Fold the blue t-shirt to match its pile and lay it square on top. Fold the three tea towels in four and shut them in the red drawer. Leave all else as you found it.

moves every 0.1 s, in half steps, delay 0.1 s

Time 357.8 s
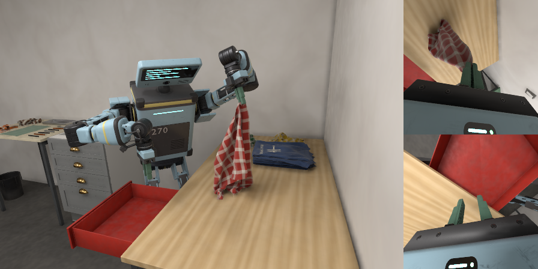C517 R436622501500600500453500588030e360574516 L540552522522592468553461425003e561533602

hold
hold
hold
hold
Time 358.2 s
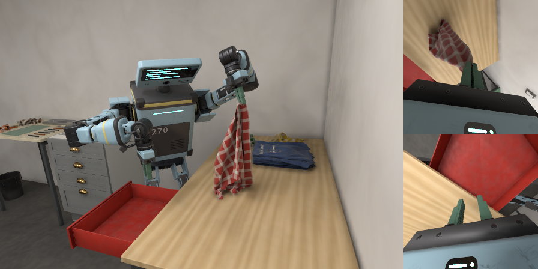C517 R436622501500600500453500588030e360574516 L540552522522592468553461425003e561533602

hold
hold
hold
hold
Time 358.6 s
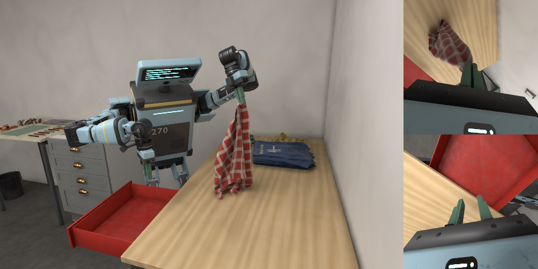C517 R436622501500600500453500588030e360574516 L540552522522592468553461425003e561533602

hold
hold
hold
hold
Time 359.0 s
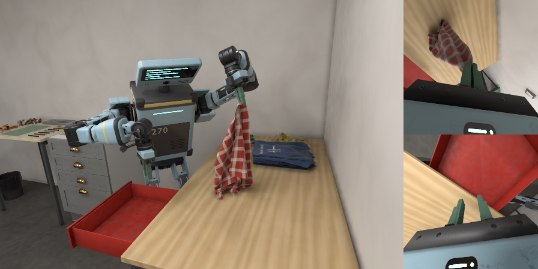C517 R436622501500600500453500588030e360574516 L540552522522592468553461425003e561533602

hold
hold
hold
hold
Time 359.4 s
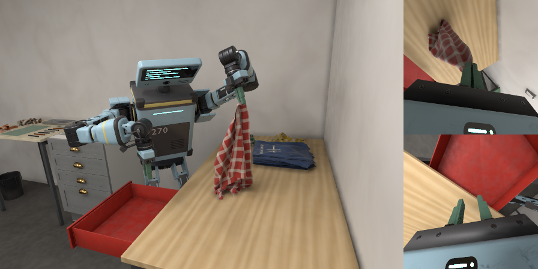C517 R436622501500600500453500588030e360574516 L540552522522592468553461425003e561533602

hold
hold
hold
hold
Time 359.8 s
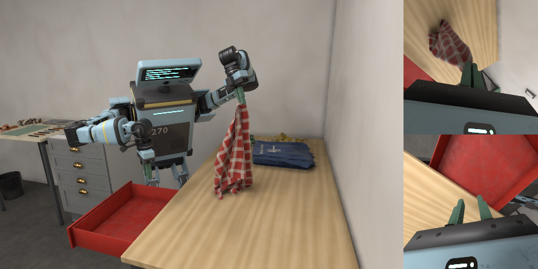C517 R436622501500600500453500588030e360574516 L540552522522592468553461425003e561533602

hold
hold
hold
hold
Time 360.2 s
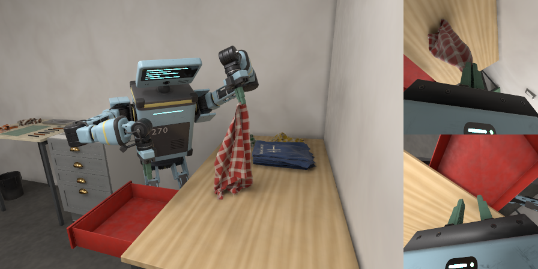C517 R436622501500600500453500588030e360574516 L540552522522592468553461425003e561533602

hold
hold
hold
hold
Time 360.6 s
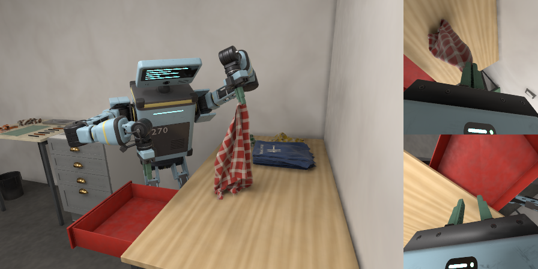C517 R436622501500600500453500588030e360574516 L540552522522592468553461425003e561533602

hold
B500500501
B500502510
B501505526
B501507543
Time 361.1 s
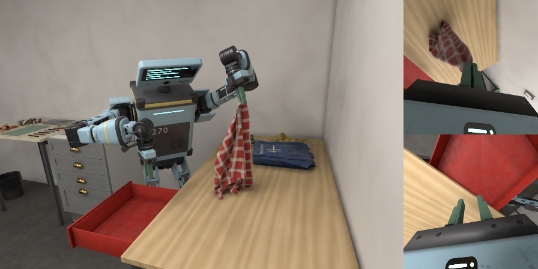C517 R441622501500600500450500586030e366574514 L545552526524592469556461427003e563533607

B501509555
B501510560
B501510558
B500508548
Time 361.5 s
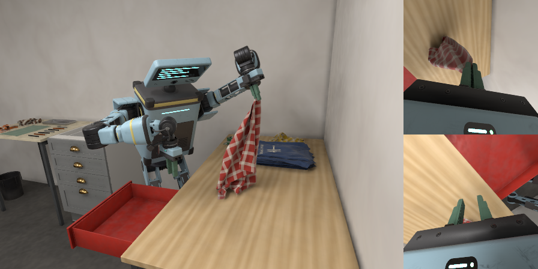C517 R465622505500600500437500578030e385574507 L564552545528592473567461436003e568533625

B500506534
B500502516
hold
hold
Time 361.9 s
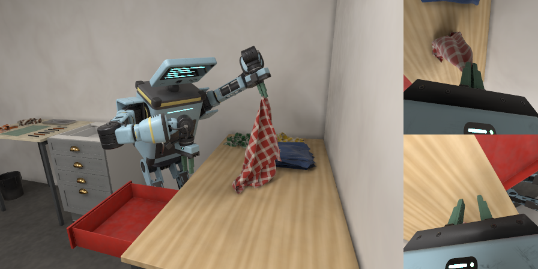C517 R478622508500600500430500572030e401574503 L573552557530592475572461442003e571533640

hold
hold
hold
hold
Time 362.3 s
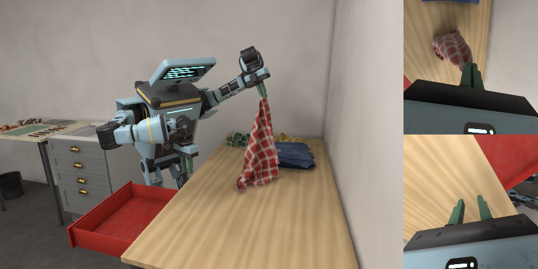C517 R477622508500600500431500572030e401574503 L573552557530592475572461442003e571533640

hold
R503486501507502493540 L484488493499502498500
R507472500514502484500 L470474485497506495500
R506468499516502481500 L462468484494508494500
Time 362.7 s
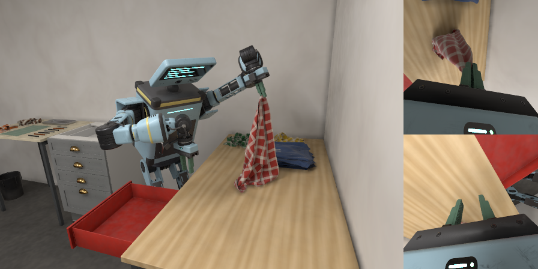C517 R478619508506600505431500573051e399574503 L570549555531591474570459441003e569532638

R505470501517502482500 L462470484495508496500
R508468502517502482500 L465470484495508496500
R508468502516504481500 L466470483495506496500
R507470500516504481500 L463472482495506496500
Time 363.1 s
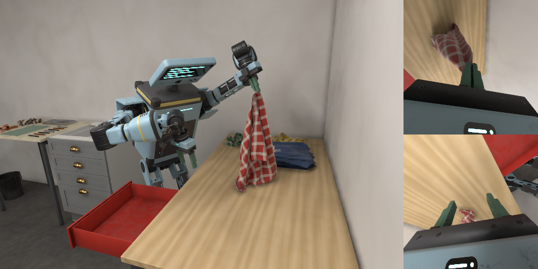C517 R480612508520596518433500574070e394575503 L561543552533589468565455439003e566528635

R507470500517502482500 L462470484497508495500
R507468500517502482500 L465470484496508493500
R507468500516504481500 L465470484494508494500e479478489
R507470500516504481500 L465472484495508496500e478478490
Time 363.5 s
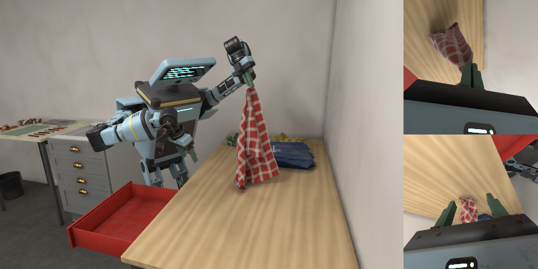C517 R481606508532591528434500575070e391575503 L554537549534587464560451437003e563525632

R508470502516502481500 L463470482495508496500
R507470500516502481500e479502504 L465472481495508496500
R507470500516502481500 L465470484494506494500
R507470503516502481500 L465470484493506497500
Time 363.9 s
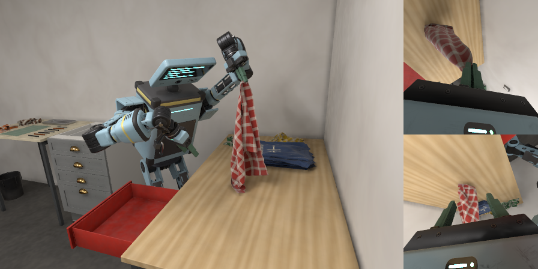C517 R483599509545581538436500577070e387577504 L546531545535585459554447435003e558521629

R505470501516504481500 L465470484493508497500
R507468500516504481500 L465470484495508496500
R508470502516502481500 L465470484494508494500
R507470500514502480500 L463472482494508494500
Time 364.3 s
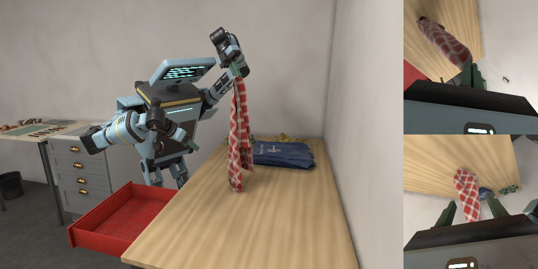C517 R485591509559566547438500578070e383579505 L537523541535581453548442435003e551517625

R507472500513504483500 L466474483495506496500
R504482500509502488500 L480482491496504498500
hold
R501500502
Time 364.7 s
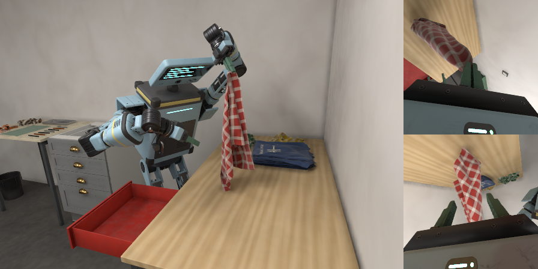C517 R486587509565557550439500579070e381581505 L532519539535579450545439435003e548515624

hold
hold
L497500499
L497500499
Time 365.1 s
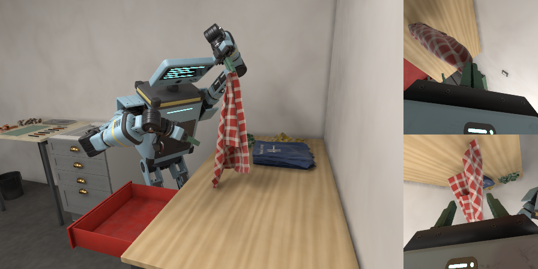C517 R486587509565557550439500579070e381581505 L533519539535579450545439435003e548515624

hold
L499498498
hold
hold
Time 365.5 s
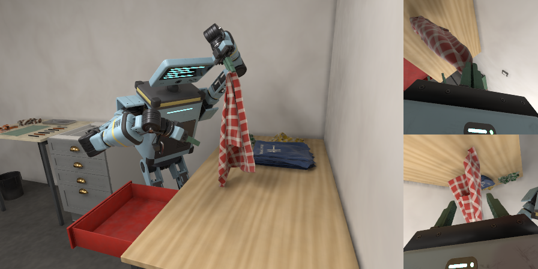C517 R486587509565557550439500579070e381581505 L532519538535579450545439435003e548515623

hold
hold
hold
hold
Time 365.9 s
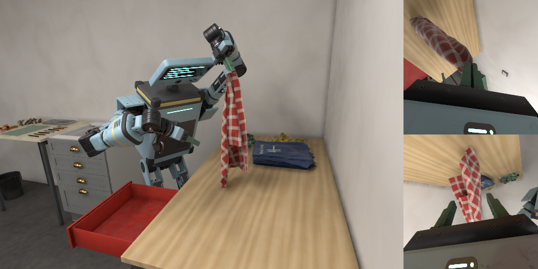C517 R486587509565557550439500579070e381581505 L532519538535579450545439435003e548515623

hold
hold
hold
hold
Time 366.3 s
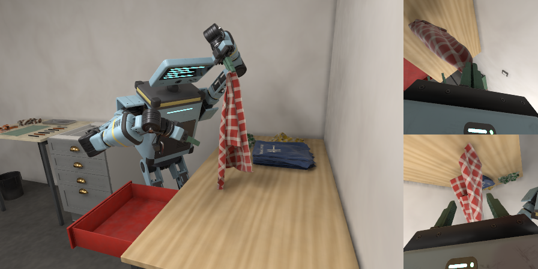C517 R486587509565557550439500579070e381581505 L532519538535579450545439435003e548515623

hold
hold
hold
hold
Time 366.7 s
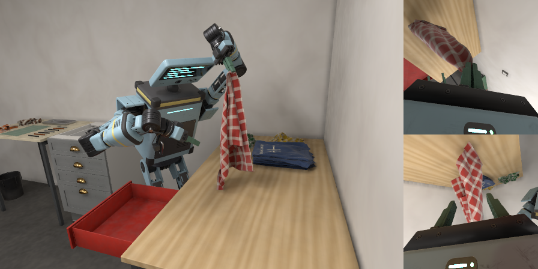C517 R486587509565557550439500579070e381581505 L532519538535579450545439435003e548515623

hold
hold
hold
hold
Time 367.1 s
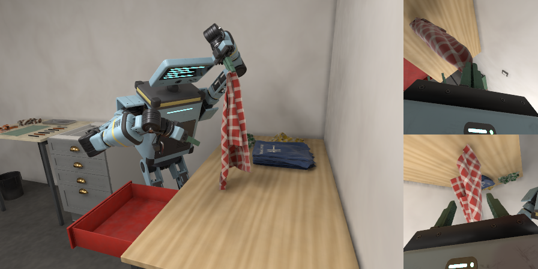C517 R486587509565557550439500579070e381581505 L532519538535579450545439435003e548515623

hold
hold
hold
hold
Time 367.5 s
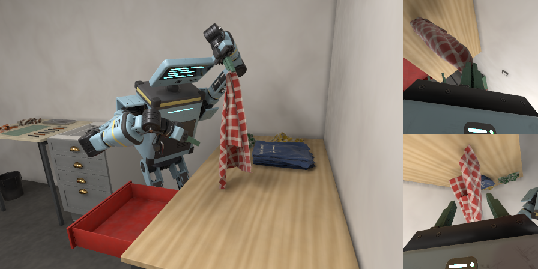C517 R486587509565557550439500579070e381581505 L532519538535579450545439435003e548515623

hold
hold
R478504483495500508464 L470522478505500504500
R456508466491500515500 L443542457509500506500e463504455
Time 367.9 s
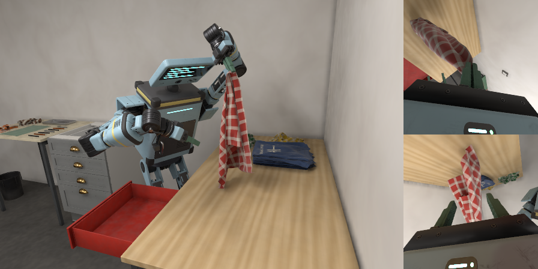C517 R484588508564560549439500579064e381581505 L530521537533580451546441434003e546515621

R452510464489500516500 L442554456511500507500e466508455
R462514472488500515500 L458556469511500507500
R479514485488500515500 L483562487510500508500
R490516492487500517500 L502568499510502508500
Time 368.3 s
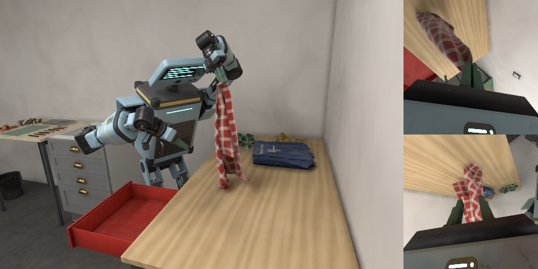C517 R476591501556570543439500579034e378578506 L520534530529586458549449429003e542519613

R494516494487500517500 L510574505512502509500
R494518494487500517500 L512580509512500509500e533532501
R495520496487500517500e510482496 L515582512512500509500
R497520499487500517500e512484497 L517580516512500509500
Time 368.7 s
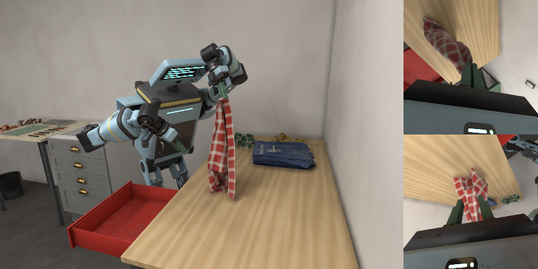C517 R474595500546581536439500579034e380575505 L523551532523591466551459425003e550526613

R497520499487500517500 L519578516511500507500
R500524500489500516500 L521576515511500507500
R503522501488500515500 L524572516511500507500
R505518501488500515500 L525566518510500508500
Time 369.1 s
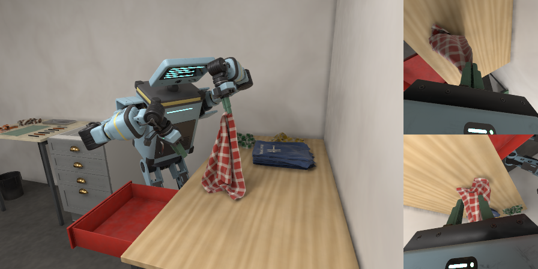C517 R474599500536589528439500579034e384574504 L528568535518595474553468422003e557535614

R508520502489500513500 L530564522510500508500
R512520504489500513500 L533564524510500505500
R515520505489500513500 L535562523510500505500
R516520507489500513500 L536558525509500506500e529530524
